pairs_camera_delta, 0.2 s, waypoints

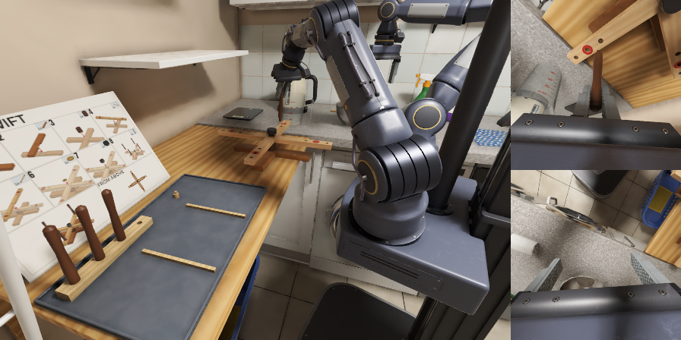R 456 -338 953, 1 88 47, -99 8 -13, 110. L 101 -303 1012, -19 62 76, -89 22 -41, 16. Base. Camera 401, -1 -89 -46

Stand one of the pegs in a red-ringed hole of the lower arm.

R: position x=+0 y=+0 z=+0 | L: position x=+16 y=-1 z=+20 rotation rx=+0.3 ry=+0.7 rz=+0.4 grip=-16 | base forward=+0 left=+0 turn_left=+0.0
